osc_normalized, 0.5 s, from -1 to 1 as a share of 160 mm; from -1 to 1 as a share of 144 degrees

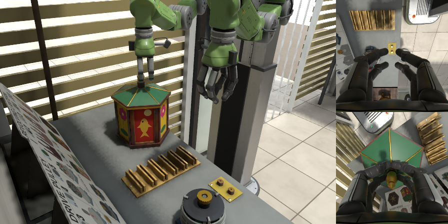R 472 -13 246, -1 0 -100, 53 85 -1, 0, tips 19 -9 143, 18 5 141, -18 16 145, -18 -18 146. L 455 302 293, 0 0 -100, -100 7 0, 15, tips 18 15 146, 18 -16 146, -18 -15 147, -18 15 146. Base. Camera 974 721 610, -55 -67 -50, -77 63 1

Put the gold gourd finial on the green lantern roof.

[0.097, 0.041, -0.003, -0.002, -0.002, -0.391, 1.00, 0.000, 0.000, 0.000, 0.000, 0.003, 0.007, 0.000, 0.000, 0.000, 0.000, 0.000, 0.000, 0.000, 0.000, 0.000, 0.000, 0.000, 0.000, 0.77, 0.000, 0.000, 0.000, 0.000, 0.000, 0.000, 0.000, 0.000, 0.000, 0.000, 0.000, 0.000, 0.000, 0.000, 0.000]
